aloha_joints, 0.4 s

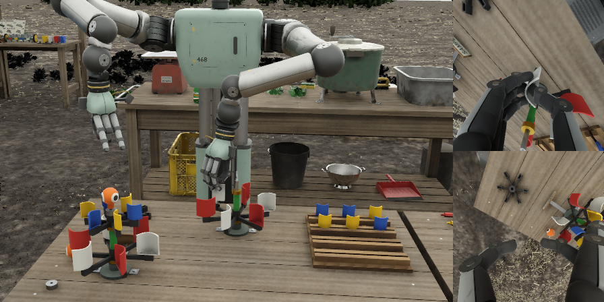R joints 119 41 -125 97 -73 20 106, 554 -291 1132, -1 -1 -100, 81 59 -1, 36, tips 0 -27 129, 23 99 133, 0 26 131, -23 102 129. L joints 85 23 -107 114 -64 -22 132, 445 22 967, 17 -16 -97, -69 69 -24, 0, tips 0 7 144, 23 -1 144, 0 -9 147, -23 -1 144. Torso joints 873. Base. Camera 1872 167 1550, -95 -7 -31, -8 100 1
[1.490, 0.402, -1.876, 1.988, -1.112, -0.379, 2.304, 0.00, 0.000, 0.007, 0.144, 0.023, -0.001, 0.144, 0.000, -0.009, 0.147, -0.023, -0.001, 0.144, 2.083, 0.724, -2.183, 1.695, -1.281, 0.342, 1.843, 0.28, 0.000, -0.027, 0.129, 0.023, 0.099, 0.133, 0.000, 0.026, 0.131, -0.023, 0.102, 0.129, 0.873, 0.000, 0.000, 0.000]

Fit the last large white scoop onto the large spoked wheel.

[1.463, 0.400, -1.888, 1.968, -1.090, -0.401, 2.278, 0.00, 0.000, -0.005, 0.139, 0.023, 0.002, 0.142, 0.000, 0.006, 0.140, -0.023, 0.001, 0.143, 2.083, 0.723, -2.183, 1.695, -1.281, 0.342, 1.843, 0.28, 0.000, -0.028, 0.129, 0.023, 0.102, 0.129, 0.000, 0.027, 0.130, -0.023, 0.102, 0.130, 0.873, 0.000, 0.000, 0.000]
